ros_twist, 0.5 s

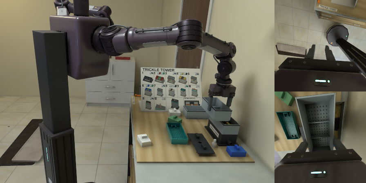R 489 -534 184, 0 0 -100, 77 -64 0, 81. L 384 257 336, 0 0 -100, -55 -83 -1, 34. Base. Camera -451 -916 584, 66 67 -34, 73 -69 5

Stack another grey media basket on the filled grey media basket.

right_twist: {linear: {x: 0.048, y: -0.041, z: -0.006}, angular: {x: 0.08, y: 0.04, z: 0.00}}
right_gripper: {position: 0.071}
left_twist: {linear: {x: 0.000, y: 0.000, z: 0.000}, angular: {x: 0.00, y: 0.00, z: 0.00}}
left_gripper: {position: 0.034}
cmd_vel: {linear: {x: 0.000, y: 0.000}, angular: {z: 0.000}}
